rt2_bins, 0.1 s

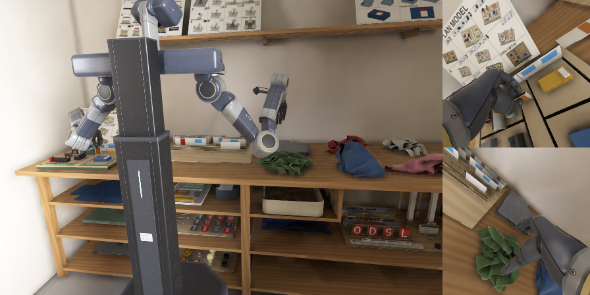R 352 -461 223, 0 0 -100, 100 0 0, 96, tips 15 -12 123, 21 106 124, 4 106 125, -13 107 122, -28 104 102. L 456 583 77, 3 -2 -100, -100 -7 -3, 13, tips 15 -33 124, 23 -61 125, 6 -61 125, -10 -41 64, -21 -39 57. Base. Camera -1003 -441 477, 95 17 -26, 17 -98 -3

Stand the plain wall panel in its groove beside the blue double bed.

0 128 128 128 128 128 128 0 128 128 128 128 128 128 128 128 128 128 128 128 128 128 128 131 120 138 129 129 130 217 128 128 128 128 128 128 128 128 128 128 128 128 128 128 129 128 128 128
